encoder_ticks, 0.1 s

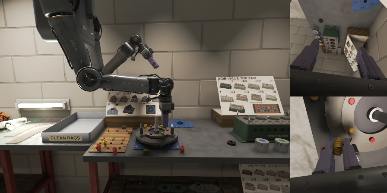R joints 11 -4 -18 76 -6 -88 24, 474 -94 127, 0 1 -100, 0 100 1, 21. L joints 1 6 -18 135 11 -97 -4, 460 148 432, 59 -14 -79, 23 97 0, 76. Torso joints 671. Base. Camera 332 -888 419, 5 98 -18, 100 -5 -2
2176,2005,1847,2912,1979,1049,2322,21,2055,2112,1843,3590,2178,942,2000,76,671,0,0,2048

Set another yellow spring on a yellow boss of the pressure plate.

2175,2005,1847,2913,1979,1049,2322,0,2055,2112,1843,3590,2178,942,2000,76,671,0,0,2115
